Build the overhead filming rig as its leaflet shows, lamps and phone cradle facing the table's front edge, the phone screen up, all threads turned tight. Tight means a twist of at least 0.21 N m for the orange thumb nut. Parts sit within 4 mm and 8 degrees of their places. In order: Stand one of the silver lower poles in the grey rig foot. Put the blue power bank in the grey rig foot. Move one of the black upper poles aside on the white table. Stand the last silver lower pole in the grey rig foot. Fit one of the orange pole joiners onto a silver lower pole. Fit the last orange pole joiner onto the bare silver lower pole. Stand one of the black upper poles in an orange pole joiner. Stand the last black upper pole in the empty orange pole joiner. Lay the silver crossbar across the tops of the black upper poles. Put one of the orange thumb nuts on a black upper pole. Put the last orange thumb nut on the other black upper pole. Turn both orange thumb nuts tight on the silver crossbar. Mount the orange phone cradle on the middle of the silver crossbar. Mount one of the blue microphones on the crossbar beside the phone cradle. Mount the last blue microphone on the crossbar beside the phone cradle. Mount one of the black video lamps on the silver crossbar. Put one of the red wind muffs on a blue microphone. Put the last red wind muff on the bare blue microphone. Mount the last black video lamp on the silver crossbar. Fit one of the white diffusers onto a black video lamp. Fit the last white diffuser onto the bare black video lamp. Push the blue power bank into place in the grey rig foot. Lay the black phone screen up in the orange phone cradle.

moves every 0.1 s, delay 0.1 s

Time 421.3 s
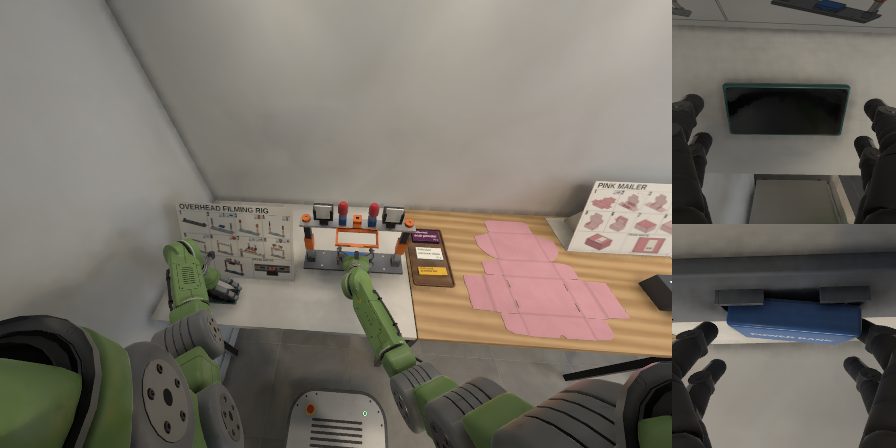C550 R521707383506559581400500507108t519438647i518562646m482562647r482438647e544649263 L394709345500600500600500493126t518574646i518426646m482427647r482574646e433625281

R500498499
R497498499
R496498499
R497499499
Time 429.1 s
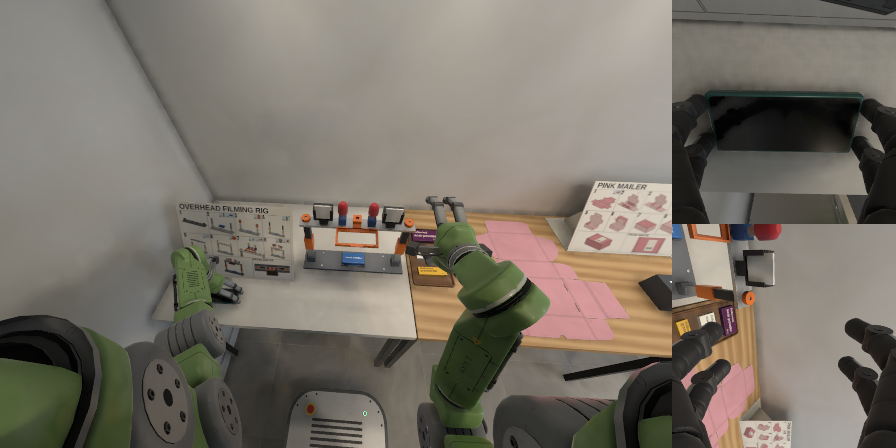C550 R557607338506550586500414550100t519442646i518558647m482557647r482442647e551644248 L394717344500600500600500493123t518569646i518430646m482431646r482569646e432627283

Lt500479505i500534505m500533505r500466505
Lt500469504i500547502m500546503r500454503
L501499499i500545502m500544502
L501493499i500545502m500545502r500453502
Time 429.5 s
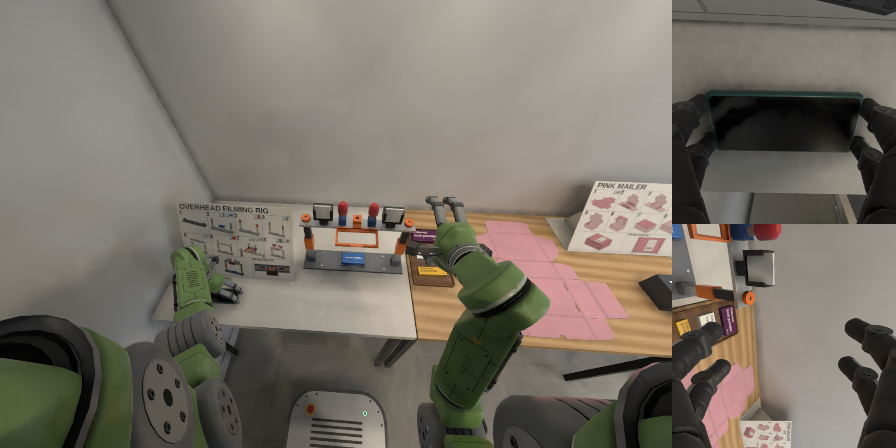C550 R557607338506550586500413550100t519442646i518558647m482557647r482442647e551644248 L394717344500600500600500493119t518567647i518433647m482433647r482567647e432627283

L500486499i500546502
L500481499i500545502r500454502
L501482499t500472503i500544502m500543502r500456502
L501488500t500473503i500543502m500542502r500457502
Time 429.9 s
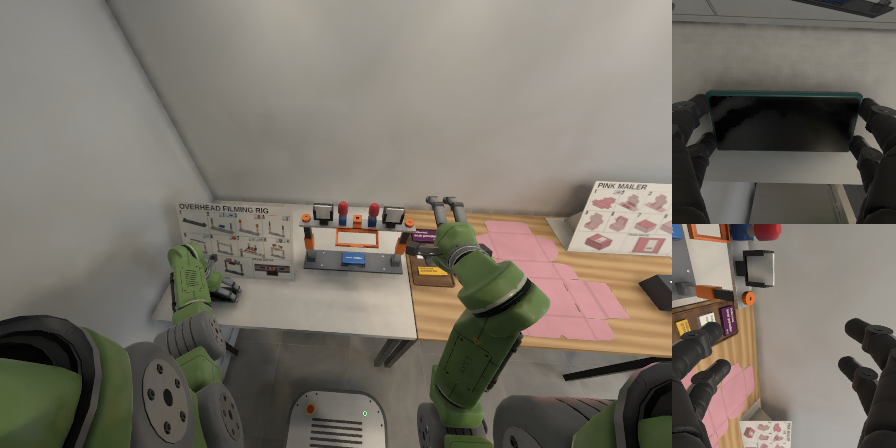C550 R557607338506550586500414550100t519442646i518558647m482557647r482442647e552644248 L394711344500600500600500493118t518567647i518433647m482433647r482567647e433626281

L501495499i500542502r500458502
Lt500474503i500541503m500541503
Li500540503m500540503r500459502
L502498500t500475503
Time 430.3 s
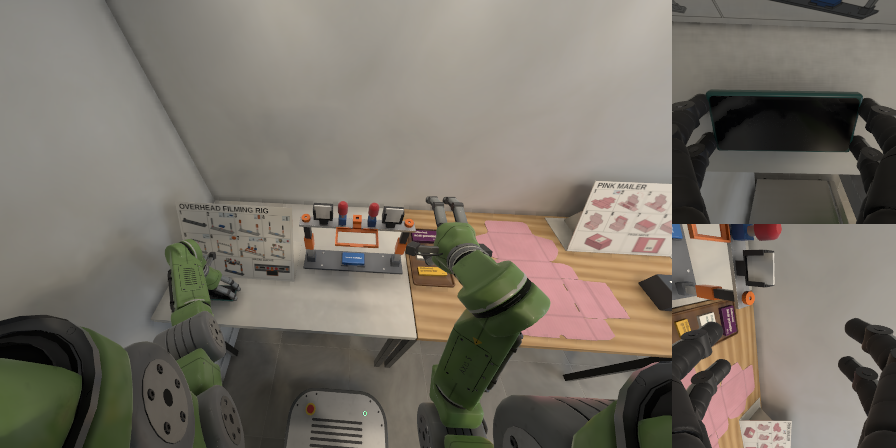C550 R557607338506550586500414550100t519442646i518558647m482557647r482442647e551644248 L394709344500600500600500493118t518567647i518433647m482433647r482567647e433625281

L510491501m500539503r500460503
L521482502
L532473504
L540466505
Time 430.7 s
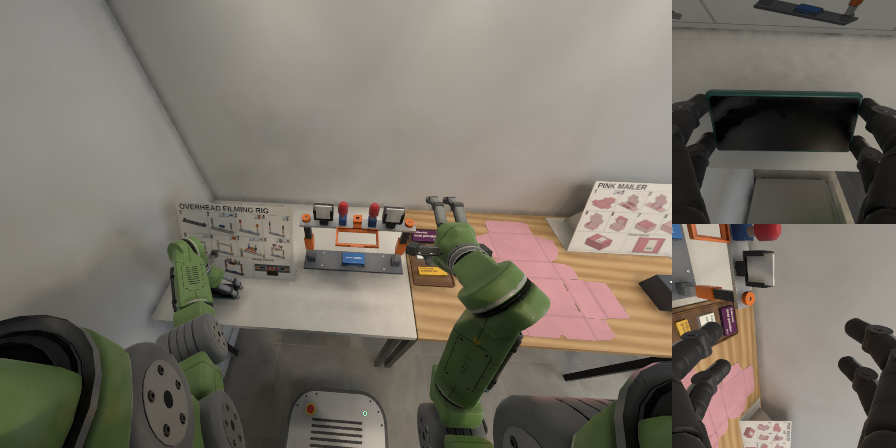C550 R557607338506550586500414550100t519442646i518558647m482557647r482442647e552644248 L400705345499600500600501493119t518567647i518433647m482433647r482567647e438624278

L544463506
L545464506
L544464507500500499500
L544464507
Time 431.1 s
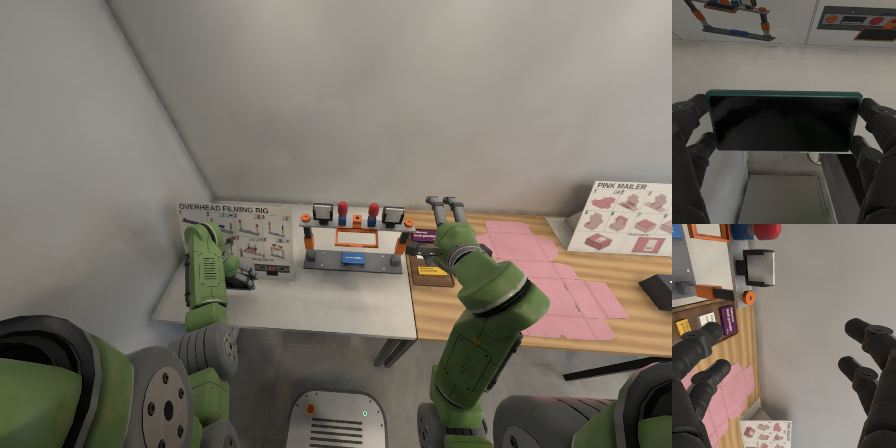C550 R556607338506550586500413550100t519442646i518558647m482557647r482442647e551644248 L418689348499600501600501493119t518567647i518433647m482433647r482567647e444621275

L544464507
L544464506
L544464506e510494505
L544464506e510496507
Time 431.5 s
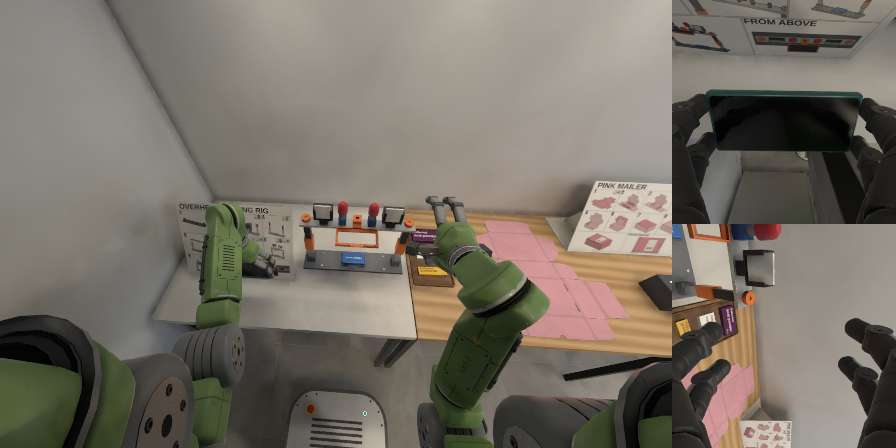C550 R557607338506550586500414550100t519442646i518558647m482557647r482442647e551644248 L437674351499600501600501493119t518567647i518433647m482433647r482567647e449617275

L544464507500501499500e510495510
L543463507e511491512
L543464507e512486513
L544465507e513483514
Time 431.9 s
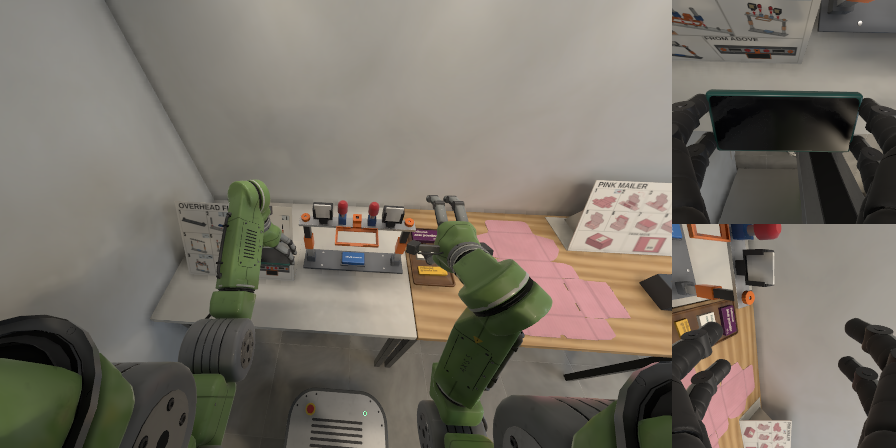C550 R557606338506550586500413550100t519442646i518558647m482557647r482442647e551643248 L456658354499600501600501493119t518567647i518433647m482433647r482567647e454612279

L545468506
L545471506
L546477506501500500500
L547483507
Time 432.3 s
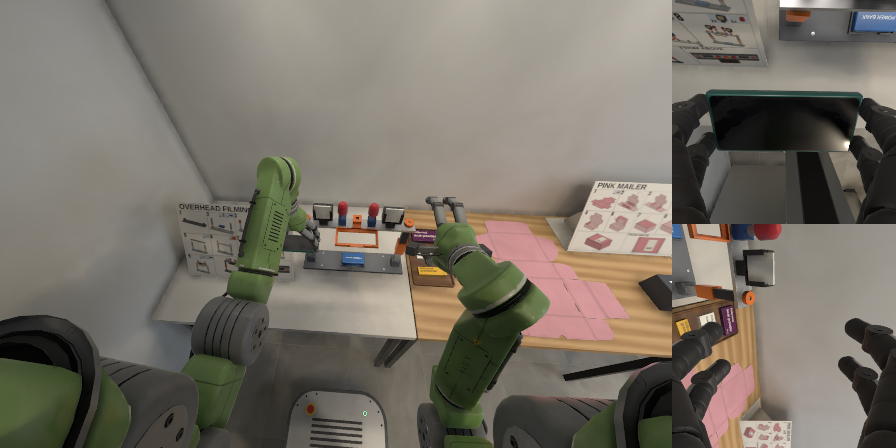C550 R556607338506550586500413550100t519442646i518558647m482557647r482442647e551644248 L473647357499600501600501493119t518567647i518433647m482433647r482567647e459607284

L549489507
L550495507
L551502507
L551506508
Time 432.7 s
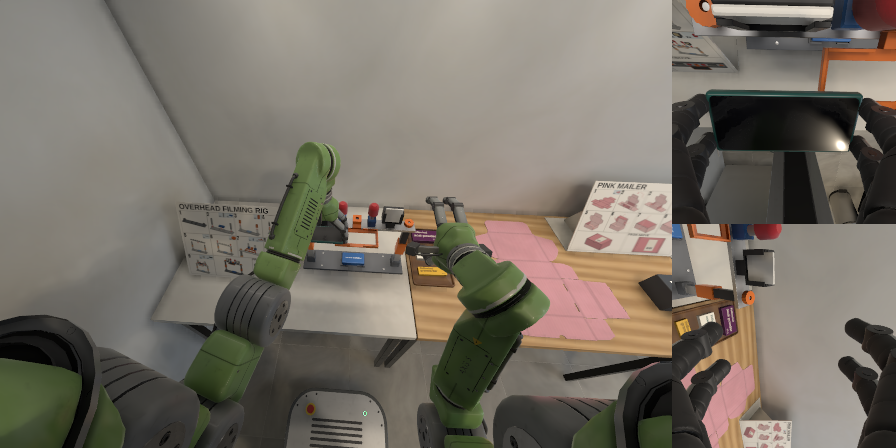C550 R556607338506550586500414550100t519442646i518558647m482557647r482442647e551644247 L497643361499600502600501493119t518567647i518433647m482433647r482567647e471603293

L545507507
L537506505
L525504503
L514502501
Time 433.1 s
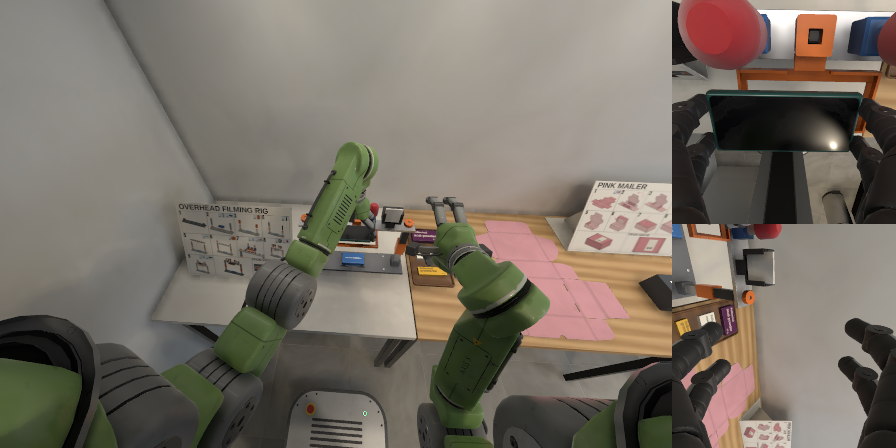C550 R556607338506550586500414550100t519442646i518558647m482557647r482442647e551644247 L515646364499600501600502493119t518567647i518433647m482433647r482567647e479603298

L505501500
L500500499501501499500
hold
hold
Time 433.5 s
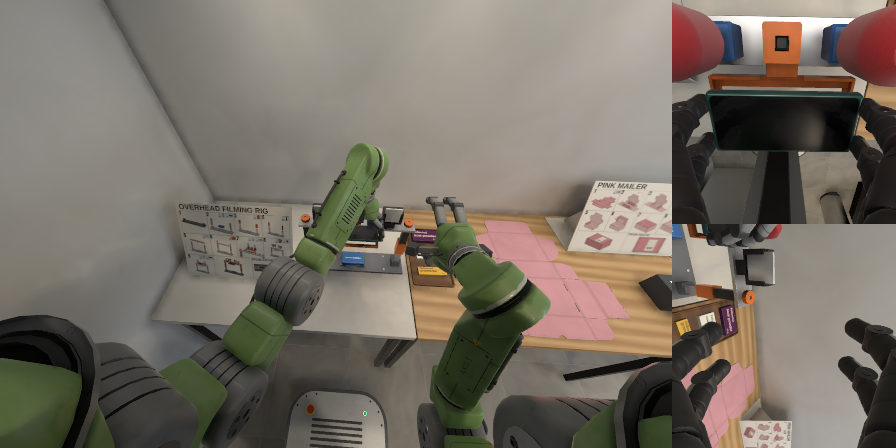C550 R556607338506550586500413550100t519442646i518558647m482557647r482442647e551644247 L518646364499600502600501492119t518567647i518433647m482433647r482567647e480604298

hold
hold
L498499499
hold
L498500499t500476503m500540503
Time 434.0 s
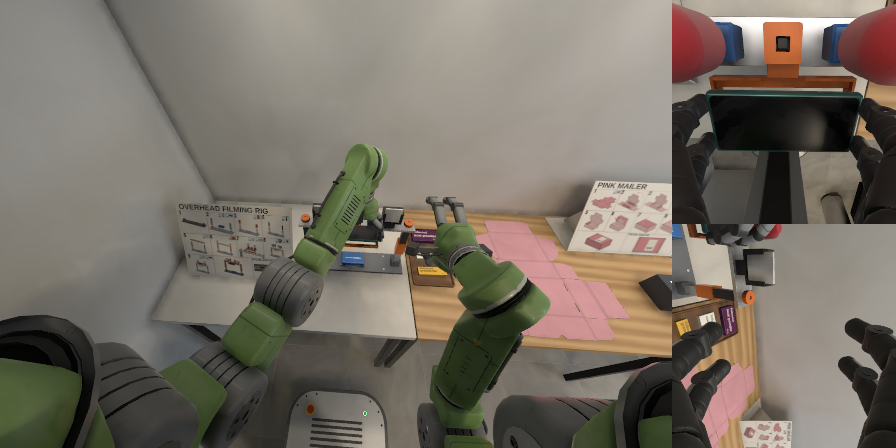C550 R556607338506550586500414550100t519442646i518558647m482557647r482442647e551644247 L517646364499600502600501492119t518567647i518433647m482433647r482567647e480604298

hold
hold
hold
L499503500501499499500
L498507501
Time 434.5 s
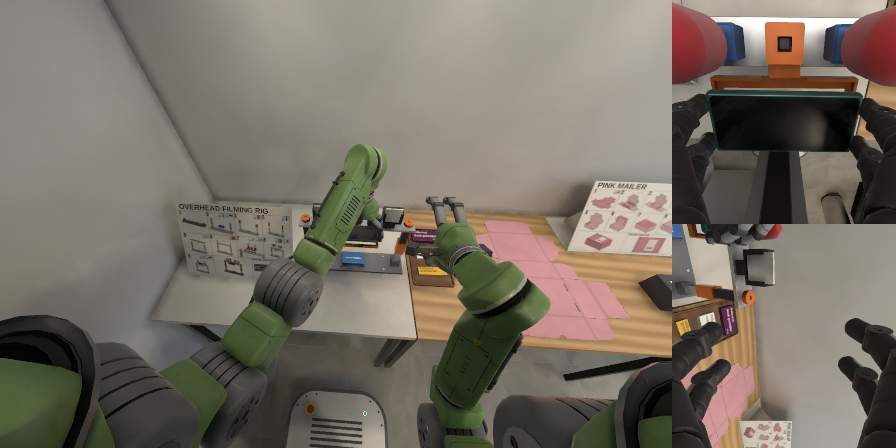C550 R556607338506550586500414550100t519442646i518558647m482557647r482442647e551644247 L517647364500600503600501492119t518567647i518433647m482433647r482567647e480605298

L498507500
L499503499
L499502499
L499502499
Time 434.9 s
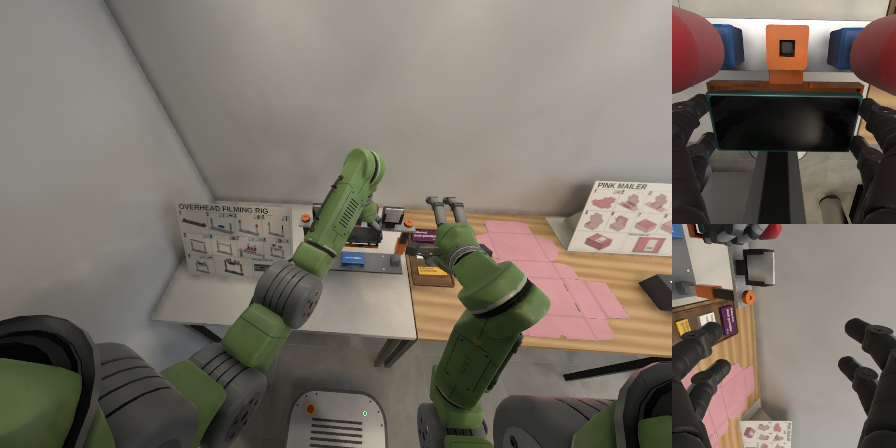C550 R556607338506550586500414550100t519442646i518558647m482557647r482442647e551644247 L517650365500600503600500493119t518567647i518433647m482433647r482567647e480607298

hold
hold
hold
L500499499
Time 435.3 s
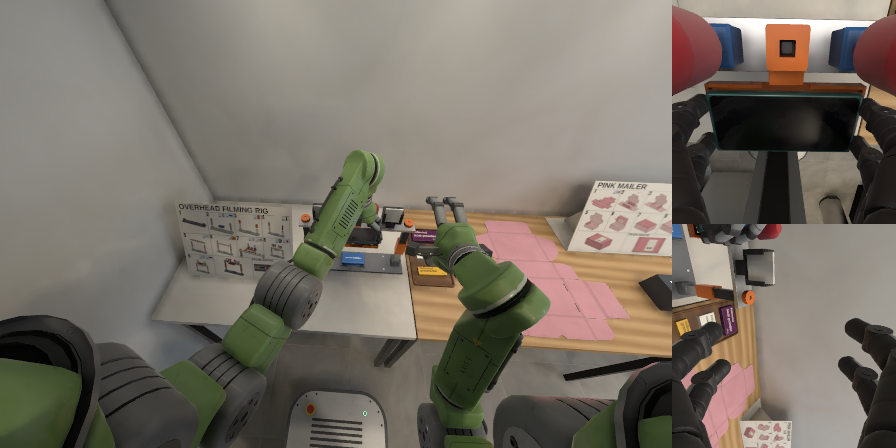C550 R556607338506550586500414550100t519442646i518558647m482557647r482442647e551644247 L517650365500600503600500493119t518567647i518433647m482433647r482567647e479607298

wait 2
Lt500482503i500530504m500531504r500469504
Lt500494501i500510502m500510502r500490502
Lt500501500i500499500m500499500r500501500
Lt500501500i500499500m500499500r500501500
Lt500501500i500498500m500498500r500501500
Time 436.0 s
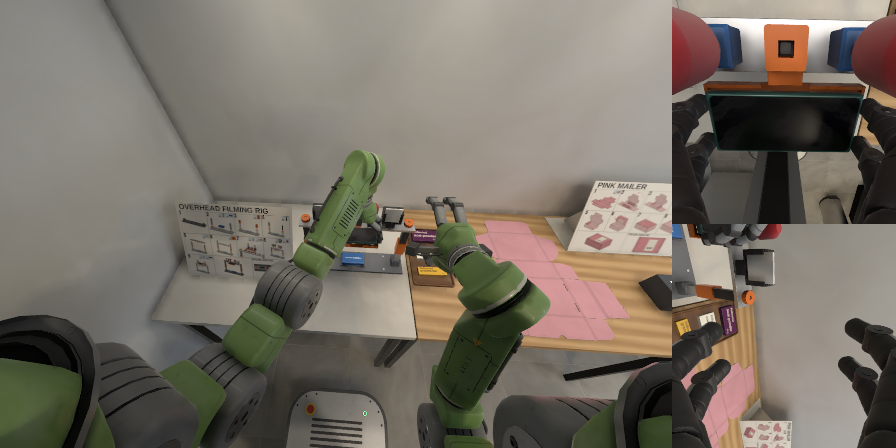C550 R556607338506550586500414550100t519442646i518558647m482557647r482442647e551644247 L517650365500600503600500493123t518570647i518431647m482431646r482570646e480607298

Lt500502501i500498501m500498501r500502501
Lt500505501i500497501m500496501r500504501
Lt500504500i500497500m500497500
hold
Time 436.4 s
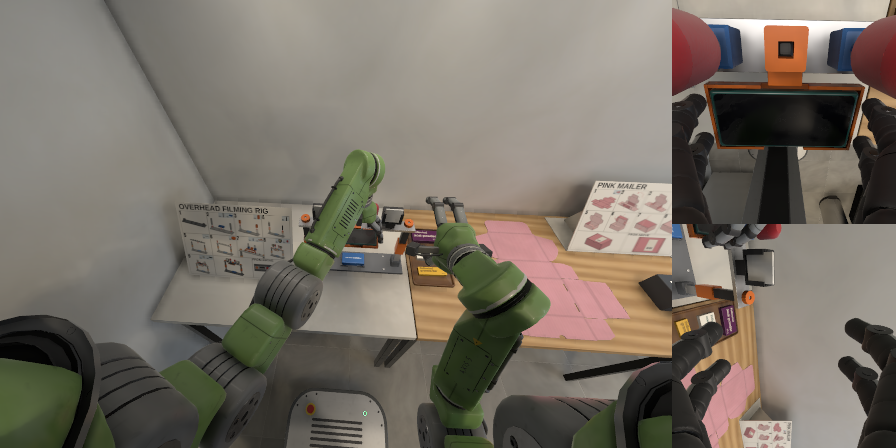C550 R556607338506550586500413550100t519442646i518558647m482557647r482442647e551644247 L517650365500600503600500493126t518574647i518427647m482427647r482574647e480607298

hold
Lm500499500
L499493499
L499486499
L499483498
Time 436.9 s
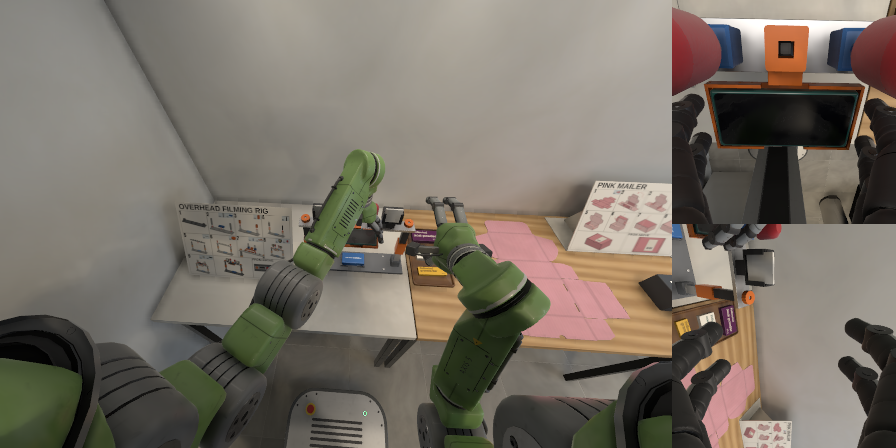C550 R556607338506550586500414550100t519442646i518558647m482557647r482442647e551644247 L517648365500600503600500493126t518574647i518426647m482426647r482574647e480605298

L499485498
L500491498
hold
L499499499
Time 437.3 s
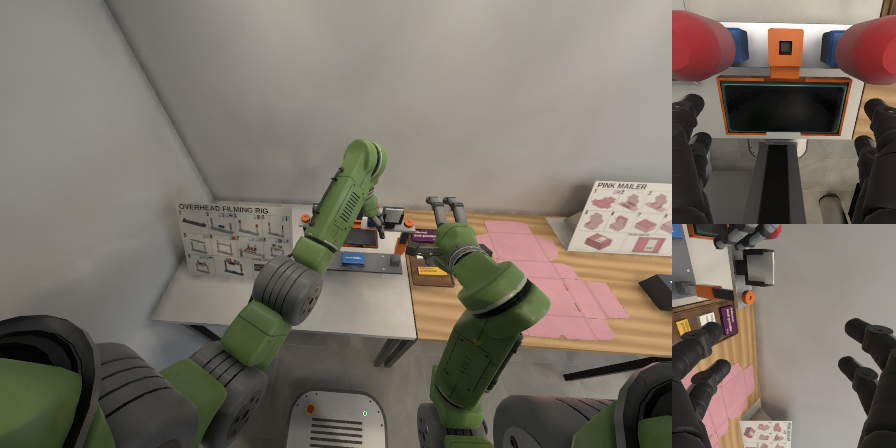C550 R556607338506550586500413550100t519442646i518558647m482557647r482442647e551644247 L517643365500600503600500493126t518574647i518426647m482426647r482574647e480603299

hold
L499499497t500497500i500503500m500503500r500497500
L498500488t500491500i500508500m500509500r500491500
L498500478499500500500t500488500i500512500m500512500r500488500
L498499473t500490499i500511499m500510499r500490499
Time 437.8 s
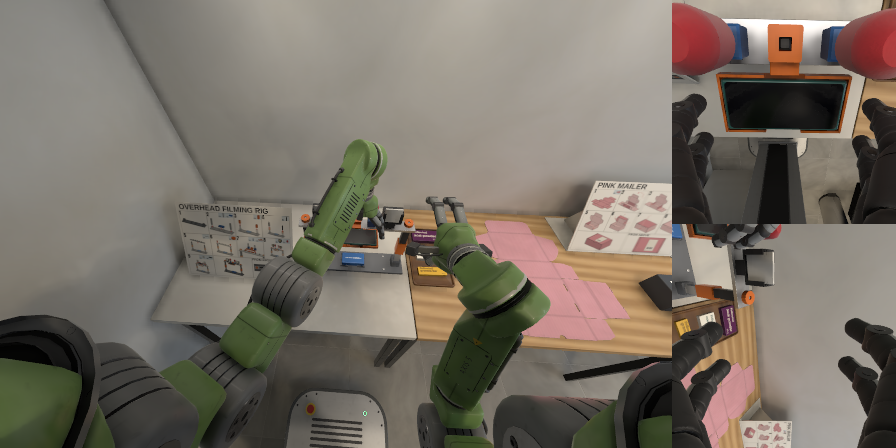C550 R556607338506550586500414550100t519442646i518558647m482557647r482442647e551644247 L517644363500600503600500493125t518571647i518430647m482429647r482570648e479603297

Re500501501 L498499472498500500500t500492499i500504499m500504499r500492499e493498481
Re500501501 L497501474i500504500m500504500r500497500e493495482
L497502478t500502500m500503500r500498500
L498507484t500501500
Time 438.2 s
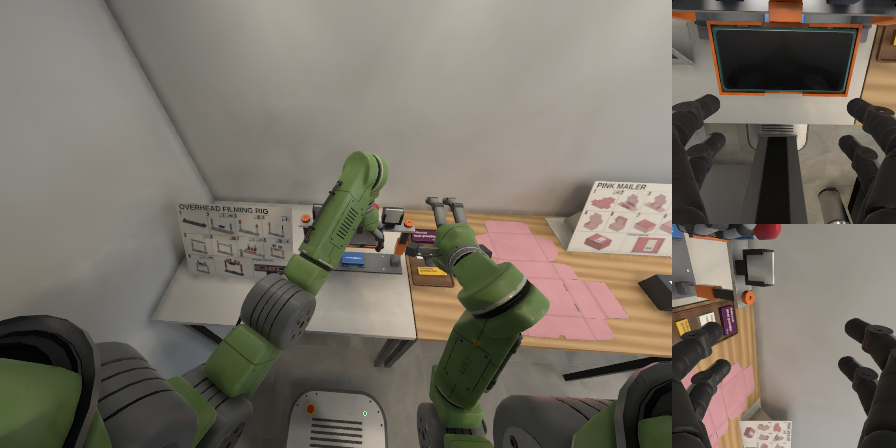C550 R556608338506550586500413550100t519442646i518558647m482557647r482442647e551644248 L516644352501600502600500493103t518559646i518440646m482439647r482559647e476604289

L499512491499499500500t500502500i500502500
L499516497t500494501i500510501m500509501r500490501
L499517499499500500500t500498500i500501500m500501500r500500499
L500516500t500495501i500506501m500506501r500494501
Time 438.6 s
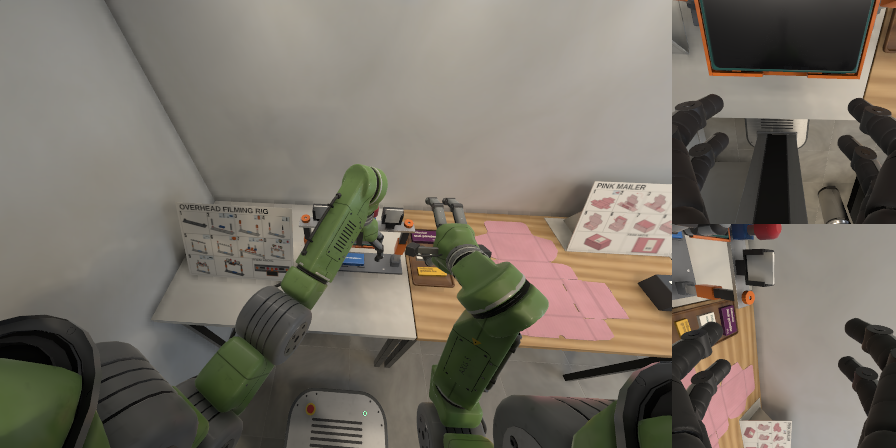C550 R556608338506550586500414550100t519442646i518558647m482557647r482442647e551644248 L516650348500600500600500494096t518558647i518446647m482445647r482555647e475609285

L500513500t500501499i500495499m500496499r500504499
L500508502t500501500
L499504504r500504499
L499501506t500501500m500498500
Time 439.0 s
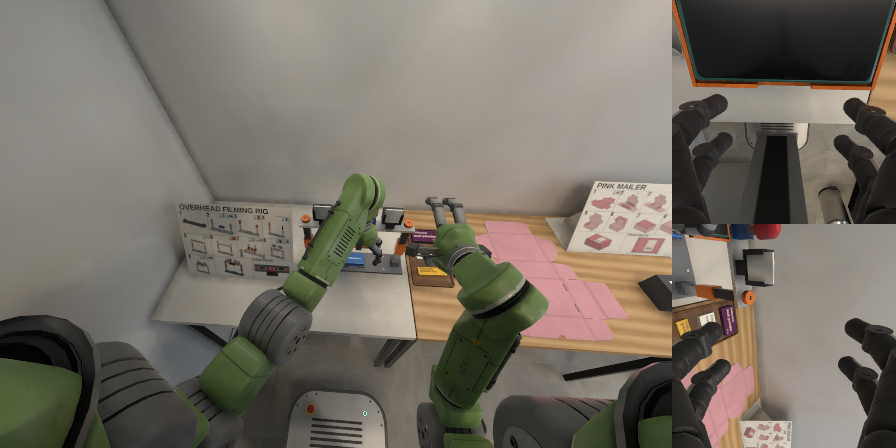C550 R556608338506550586500413550100t519442646i518558647m482557647r482442647e551644248 L516655349500600500600500493098t518558647i518443647m482443647r482556647e475611286

L500501506i500499500
L500499505
L499499503
hold
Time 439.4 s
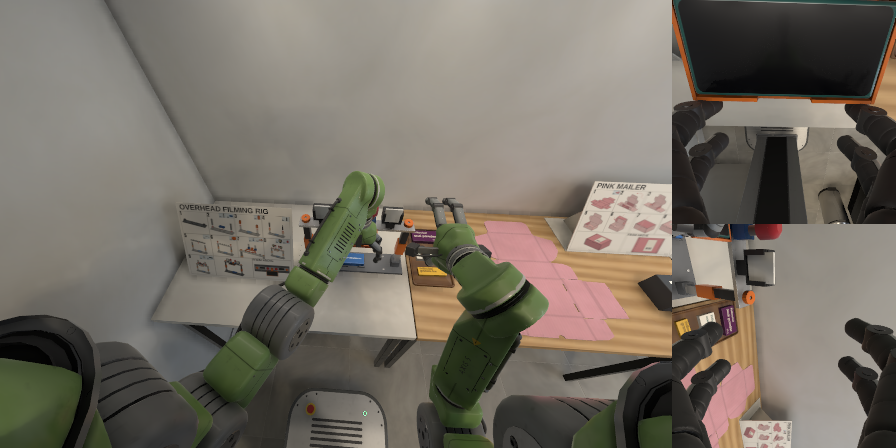C550 R556608338506550586500413550100t519442646i518558647m482557647r482442647e551644248 L516655351500600500600500493100t518558647i518442646m482442647r482558646e476610288

L499500500
L499500499
L499499497
L499499496t501501500
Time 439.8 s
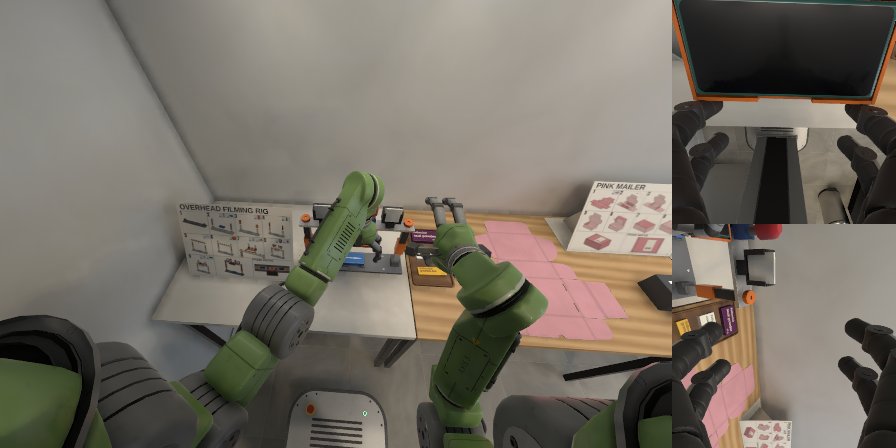C550 R556608338506550586500413550100t519442646i518558647m482557647r482442647e551644248 L516655351500600500600500493100t518558647i518442646m482442647r482558646e476611288

L499499494
L499498490
L499497485
L498494477502500499500t500499500
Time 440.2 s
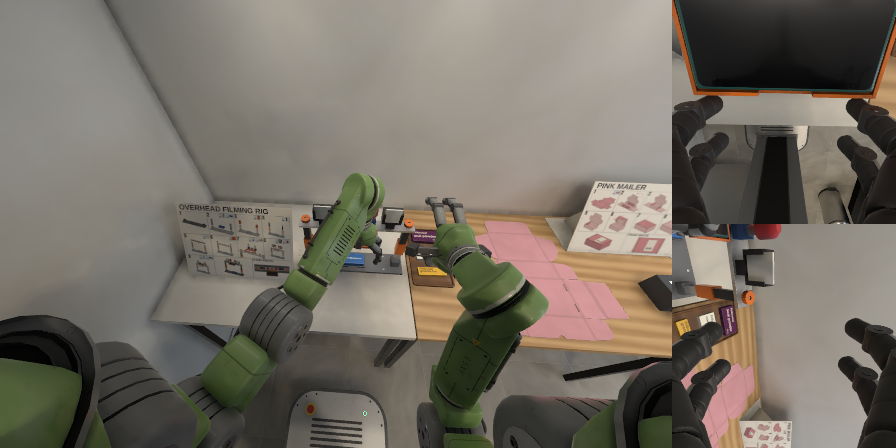C550 R556608338506550586500414550100t519442646i518558647m482557647r482442647e551644247 L516655348501600500600499493101t519559647i518442646m482442647r482558646e475611284

L497489469504500498500
L496481462507500496500
L496475459509500494500e480514463
Re500499500 L496475461510500494500e482517467
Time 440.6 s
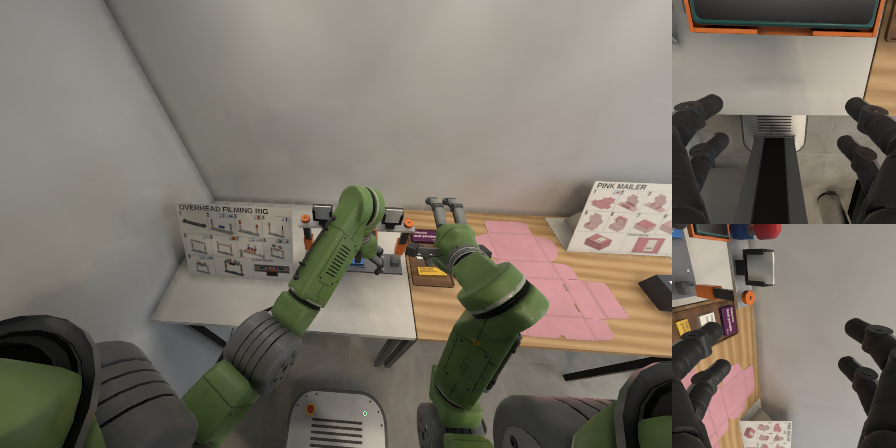C550 R556608338506550586500414550100t519442646i518558647m482557647r482442647e551645248 L515649335505599509600495493100t519558647i518442646m482442647r482558646e467615269

L496479467509500495500e484512473
L498485477506500496500
L499492487503500497500
L500496494
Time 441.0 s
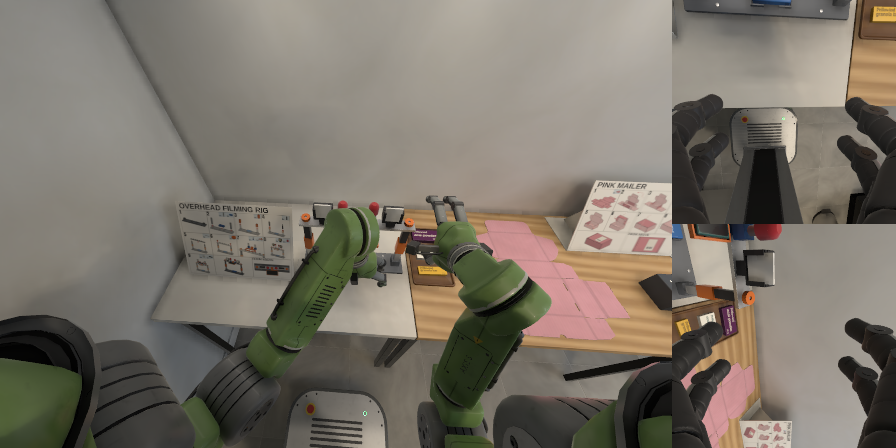C550 R557607338506550586500413550100t519442646i518558647m482557647r482442647e551643249 L514640324512597520599489492100t519558647i518442646m482442647r482558646e463618262

hold
hold
hold
L490494502504500500500
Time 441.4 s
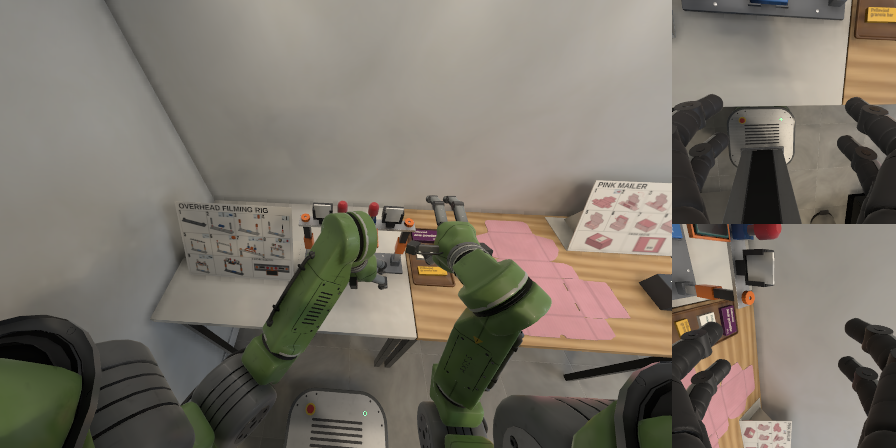C550 R556607338506550586500414550100t519442646i518558647m482557647r482442647e551643248 L514639322514597521599488492100t519558647i518442646m482442647r482558646e461618260

L479488505509499500500
L470483508513498501500
L463479511515497501500
L460478512517497501500
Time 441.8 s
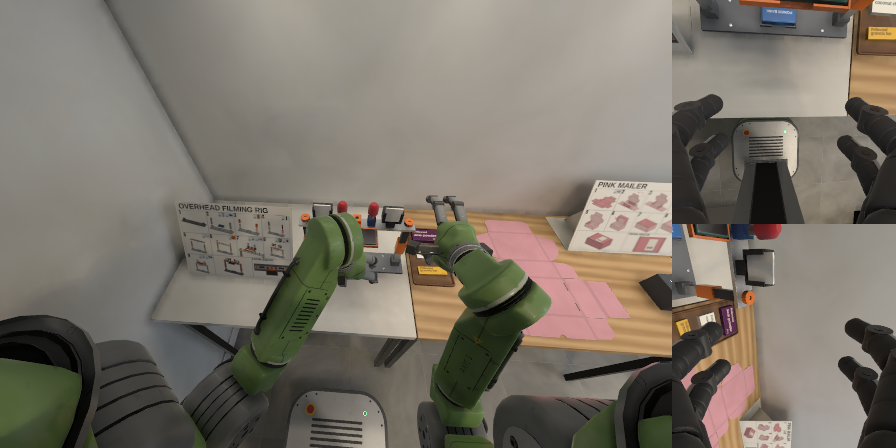C550 R556607338506550586500414550100t519442646i518558647m482557647r482442647e551643248 L507635325513594532599489492100t519558647i518442646m482442647r482558646e458620256

L460478512517498501500
L460478512517498501500
L460478513517497501500
L460478513517497501500
